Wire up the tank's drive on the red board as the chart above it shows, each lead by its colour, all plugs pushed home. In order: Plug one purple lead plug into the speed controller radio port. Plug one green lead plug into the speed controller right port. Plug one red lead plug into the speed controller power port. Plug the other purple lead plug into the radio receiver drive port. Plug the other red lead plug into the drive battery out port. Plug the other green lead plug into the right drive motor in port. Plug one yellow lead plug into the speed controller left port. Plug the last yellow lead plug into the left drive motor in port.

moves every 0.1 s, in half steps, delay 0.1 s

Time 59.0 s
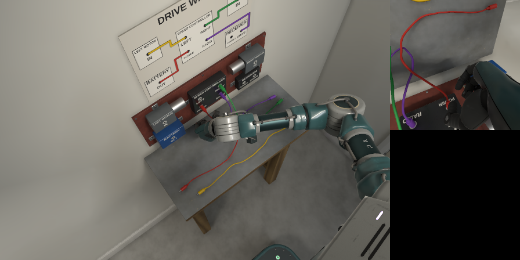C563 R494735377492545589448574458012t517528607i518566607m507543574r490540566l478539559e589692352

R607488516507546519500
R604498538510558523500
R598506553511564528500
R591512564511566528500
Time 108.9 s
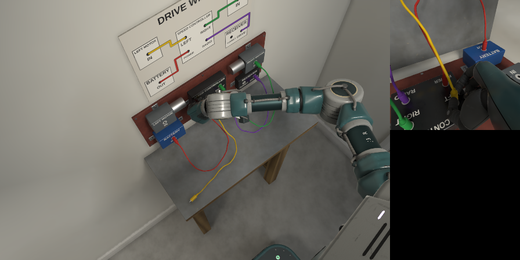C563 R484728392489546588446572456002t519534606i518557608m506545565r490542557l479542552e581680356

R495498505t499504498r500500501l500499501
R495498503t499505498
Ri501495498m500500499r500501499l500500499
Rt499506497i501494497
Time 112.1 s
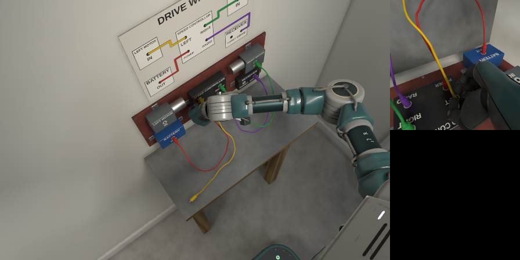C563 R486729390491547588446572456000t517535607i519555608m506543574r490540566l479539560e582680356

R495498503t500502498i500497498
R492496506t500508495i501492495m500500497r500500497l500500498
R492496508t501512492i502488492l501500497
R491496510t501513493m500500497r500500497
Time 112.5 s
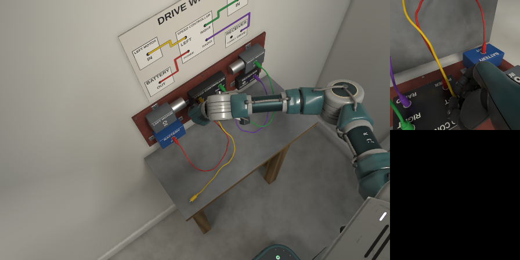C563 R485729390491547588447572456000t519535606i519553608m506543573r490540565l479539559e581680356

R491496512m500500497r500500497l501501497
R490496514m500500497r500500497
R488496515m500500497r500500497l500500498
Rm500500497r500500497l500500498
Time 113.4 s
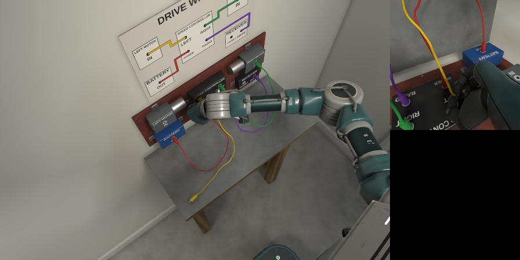C563 R485728390491547588447572455000t520535606i520553608m506543565r490541557l479541552e580680355

R498500499
R499500496
R499500496m500501499r500501499
Rt499511495i501491494m500500501r500501500l500500501
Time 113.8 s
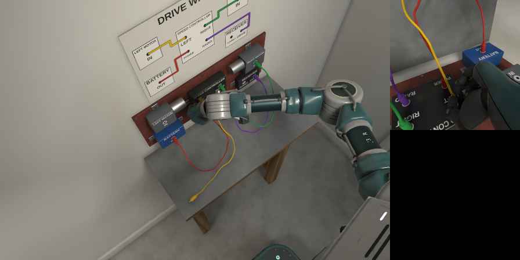C563 R485728390491547588446572456000t520535606i520553608m506544563r490542557l478542551e580680356

Rt498503498i500501497m500499506r500500503l501499503
Rt497496500i499510499m500501508r500498508l501498507
Rt497493501i498513500m500500509r500499505l500498505
R494494492t497492502l500499503
R492484483t498493502r500500502l500500502
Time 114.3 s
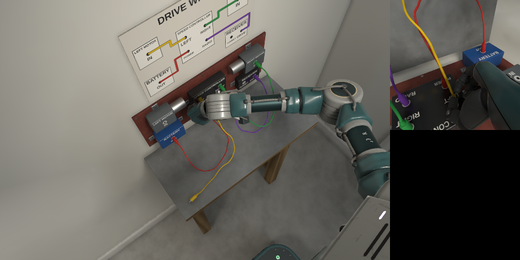C563 R485728390491547588446572456008t519531606i518563607m506544572r490541562l478539557e580680356

R498484462498504501500t498496500i499501500
R510492432490510506500t500500499
R513504414478526513500r500500502l501500501e505512497
R507516411465544522500t501502500
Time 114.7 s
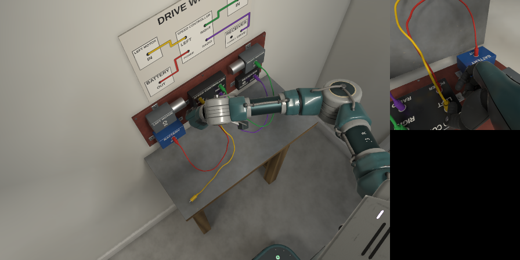C563 R485726382492550586444569455014t517526607i517566608m506544574r490541564l478539558e581681356

R500526415458552526500
R498530423455554527500t500501500r500499501l500500501
R496530431455556527500
R497532435455556527500
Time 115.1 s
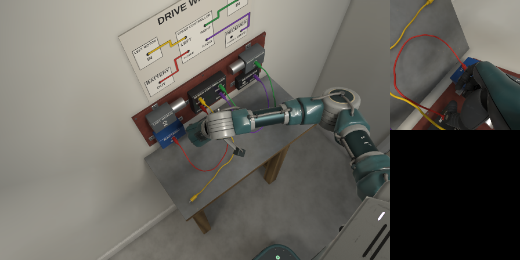C563 R487733362511576564416541466012t517528607i517566608m506544574r490540566l479539560e581690352

R496534439457554528500
R495536441457554528500
R495538443455554527500
R494540445455554527500
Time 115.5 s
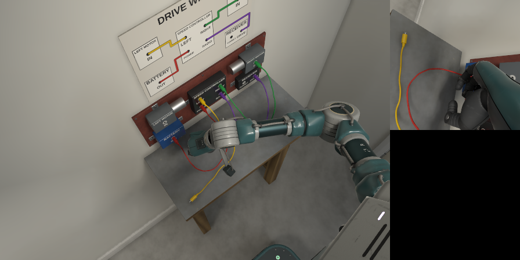C563 R486741348513594530401515495012t517529607i517566608m506544574r490540566l479539560e585701347

R494544445455554527500
R492546444457554528500
R492552446457554528500
R490556445457554528500
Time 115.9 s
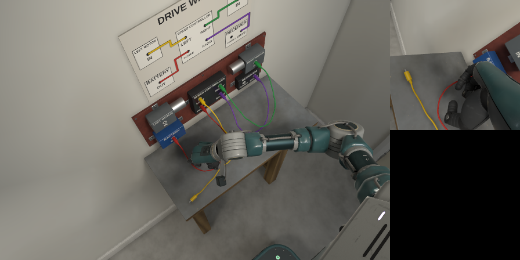C563 R484751336498600494405500533012t517529607i517566608m506544574r490540566l479539560e592715337

R487566447455554527500e527566429
R484576450458554526500e524566417
R487576465470538519500
R488566482487518509500
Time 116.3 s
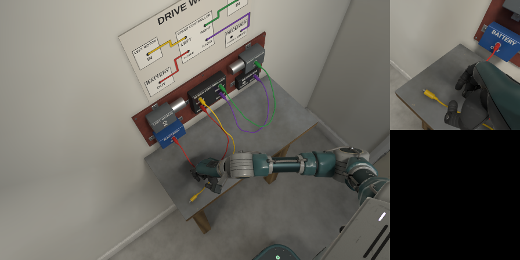C563 R481766324472591469425500567012t517529607i517566608m506544574r490540566l479539560e596728321

R491540495497506503500
R496516499
hold
hold
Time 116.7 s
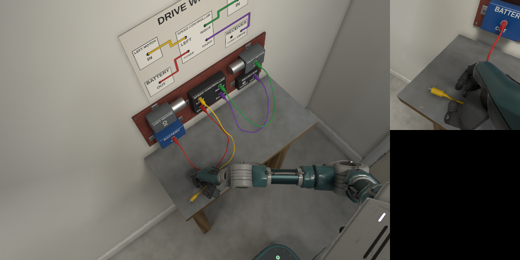C563 R479773323468589467429500570012t517529607i517566608m506544574r490540566l479539560e596730318

R482518491500502500500
R469536485500504500500
R475540487
R489532495
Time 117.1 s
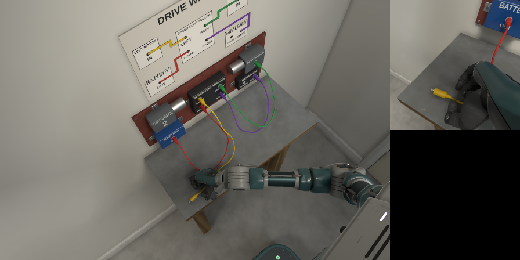C563 R475778322468589467430501571012t517529607i517566608m506544574r490540566l479539560e591732315

R499518498
hold
hold
Rt499502500i500497500
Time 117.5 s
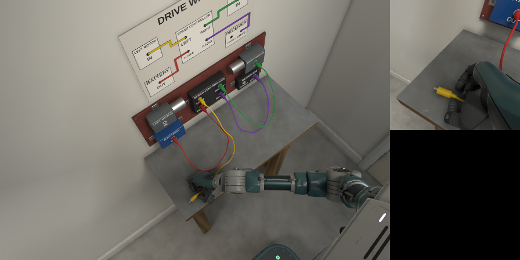C563 R474781322468589468430500571011t518529606i517566608m506544574r490540566l479539560e591733314

Rt500504500i501495500
hold
R501502498i501495500
Rt499502500i500495500
hold
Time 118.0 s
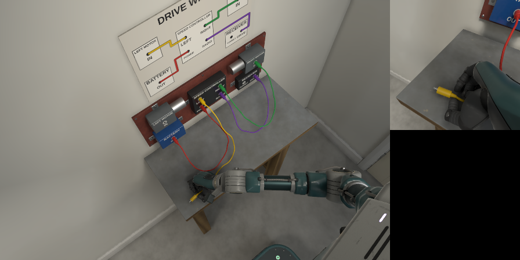C563 R474781322468589468430500571005t518533606i519560608m506544574r490540566l479539560e591733314

Rt499502500i500495500
Rt500503500i501496500
Ri501496500
R502500499t500503500i501496500
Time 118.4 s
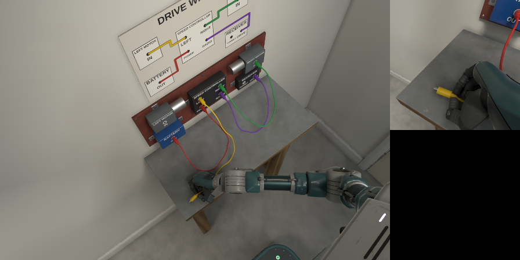C563 R474781322468589468430500571000t518535606i519555608m507544574r490540566l479539560e590733314

R501492498t500499500i499500500
R501484498t500503499i500497498m500500499r500500499l500500499
R501474498t500506497i501494497m500500497r500500497l501500497
R501470498t500504498i501496498
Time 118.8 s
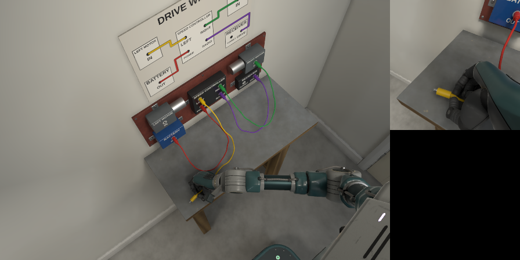C563 R474779322468589468430500571000t518536606i519553607m507544573r490540566l479539559e591732315

R499478496t500503499m500500497r500500497
Rm500500497r500500497l500500498
Rm500500497l500500498
Rm500500497r500500497l500500498
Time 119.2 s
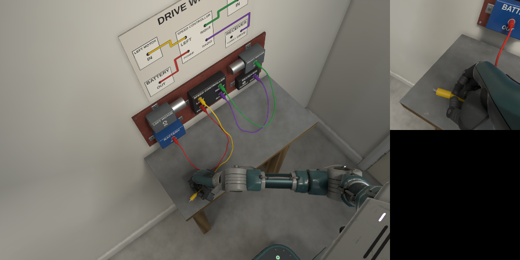C563 R474775322468589468430500571000t518536606i519553608m507544569r490540562l479539556e591732315

Rm500500497l500501498
hold
Rr500501499l500501498
R501490498500502500500
R500464500494508500500
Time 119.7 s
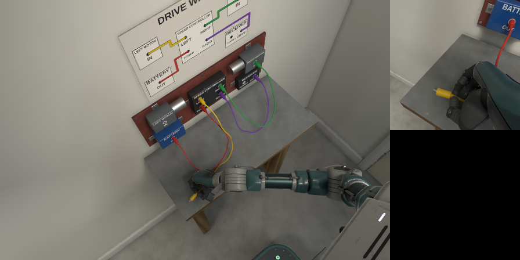C563 R474775322468589468430500571000t518536606i519553608m507544566r490540559l478541553e591732315

R500440506483516502500r500501499e501492513
R500426515466532503500e495496509
R499424520451544503500
R496430522445550506500t500504498i500496498m500500499r500501499
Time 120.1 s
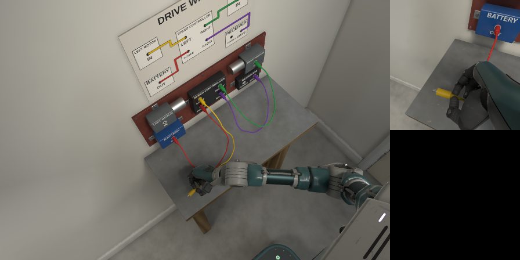C563 R474762324460582459444513581000t518536606i519553608m507544566r490541559l478541553e590732316

R496436524443550505500t500505498i500495498l500501499
R496442524443550505500t501506497i501495497m500501498r500501498
R493444525445550504500m500501498l500501499
R493448527445550504500i501494497r499501498
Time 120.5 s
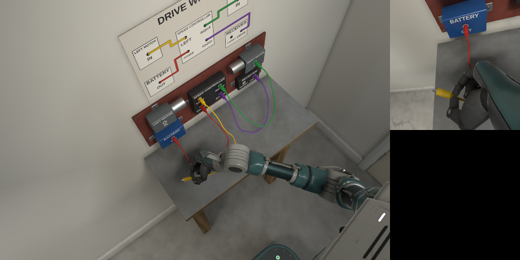C563 R473748329439559447475548584000t518536606i519552608m507545564r490542557l478542552e585734312

R490450528445550506500i501495498l500500499
R490450528445550506500i501494497e468496502
R487450532445550504500t500507496e473488517
R488450538445550504500t500506498i501495497m500500499e476484529
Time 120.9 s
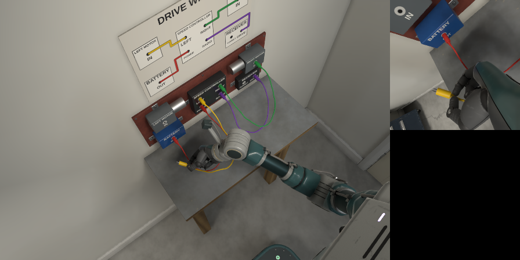C563 R470736336418536455500579561000t518536606i519552608m507545563r490543556l478542551e577734311

R483452541445550506500t500505498i501496498m500499500e480478536
R479454548445550506500m500500501r500500501l501500501e470478533
R474460551451544503500i501495497e466476532
R471476548470528502500t501506497i501494497e472472536
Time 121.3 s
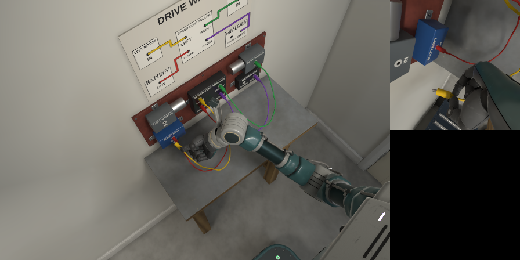C563 R465726347404518477513597521000t518536607i519552608m507545563r490543556l478542551e571729318

R475488541487514503500t501507496i501493496m500500499e480476528
R488496522r500500499l500500499
Rt500505498i501496498
Rm500500501r501500500l501500500
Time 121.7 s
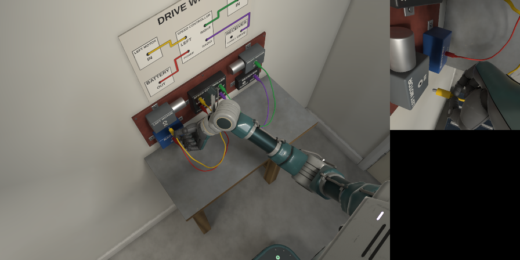C563 R461723355402515485514599510000t518536606i519552608m507545563r490543557l478542552e569726321

Rr500500501l501500501
Rm500500502
R499500498
R493500504497500497500
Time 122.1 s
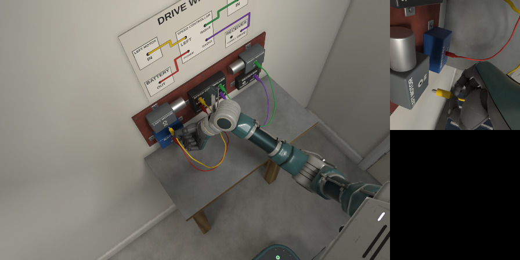C563 R461723355402515485514598510000t517536607i519552609m507545564r490543557l479542552e569726321

R486500515490502491500
R482502520488502491500
R482502520
R486500515
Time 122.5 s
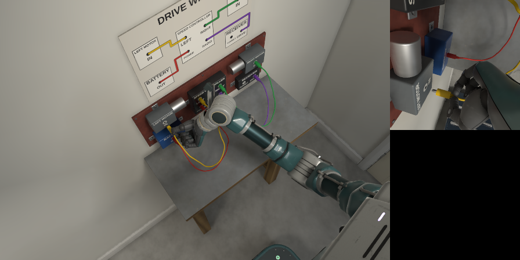C563 R458724358403519484519598504000t517536607i519552609m507545565r490543557l479542552e563723324

R491498510500500500500
R495498505
Ri500495497r500500501l500499501
Rt502506497r500500499
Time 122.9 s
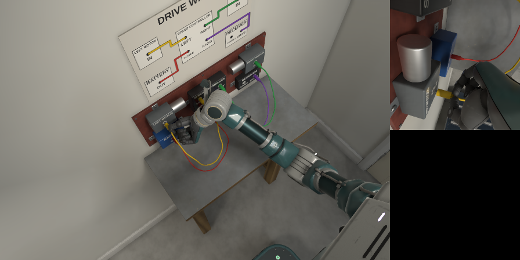C563 R456724360403519484519598504000t516536607i519552609m507545565r490543557l479542552e562722325

Rt502507497i501494496m500500499l500500499
Rt502508496i501493496
Ri502492495m500500498
Rt502509495r500501499
